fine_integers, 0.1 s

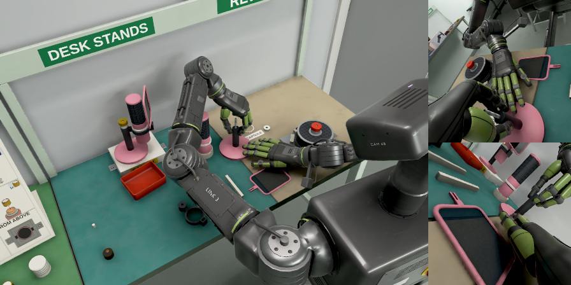R 422 20 764, 31 16 -94, 72 60 34, 30, tips 56 104 75, 27 143 96, 4 155 100, -17 145 98, -40 122 85. L 523 94 886, 0 0 -100, 56 83 0, 14, tips 21 -32 124, 24 -63 126, 5 -60 124, -10 -43 56, -22 -42 51. Base. Camera -218 433 1647, 67 -24 -71, -38 -92 -4
42183,1953,76361,12498,26099,4159,3024,5579,10367,7476,2665,14290,9643,409,15492,10006,-1717,14488,9765,-3978,12248,8484,52278,9377,88579,9245,29981,-46,1409,2097,-3250,12430,2389,-6322,12559,538,-5996,12441,-1025,-4254,5614,-2197,-4191,5092,0,0,0

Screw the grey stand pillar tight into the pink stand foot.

41757,1459,74122,12809,26694,2684,1553,5577,10418,7506,2552,12810,10953,747,12487,12413,-1668,14471,9783,-3946,12244,8564,52171,9446,88699,9312,29988,-12,2264,1940,-2596,12425,2335,-6967,12553,541,-6755,12489,-1031,-4217,5712,-2156,-4190,5080,-2,1,1
